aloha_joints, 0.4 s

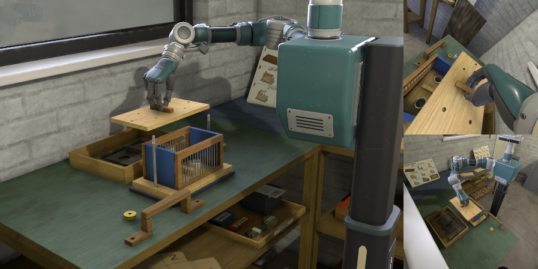R joints 94 44 -92 92 118 -59 -43, 548 -49 1080, 1 5 -100, 11 99 5, 11, tips 15 33 124, 24 59 126, 6 59 125, -10 42 56, -22 41 51. Torso joints 749. Base. Camera -316 1100 1486, 50 -80 -33, -85 -53 -1
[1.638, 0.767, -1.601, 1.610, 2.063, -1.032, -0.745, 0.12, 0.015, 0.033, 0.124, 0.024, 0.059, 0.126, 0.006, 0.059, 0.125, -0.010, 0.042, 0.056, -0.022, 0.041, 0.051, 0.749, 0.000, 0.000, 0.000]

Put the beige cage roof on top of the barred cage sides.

[1.653, 0.840, -1.605, 1.805, 1.995, -0.980, -0.628, 0.00, 0.017, 0.052, 0.117, 0.022, 0.049, 0.122, 0.005, 0.050, 0.121, -0.010, 0.042, 0.056, -0.021, 0.040, 0.052, 0.749, 0.000, 0.000, 0.000]
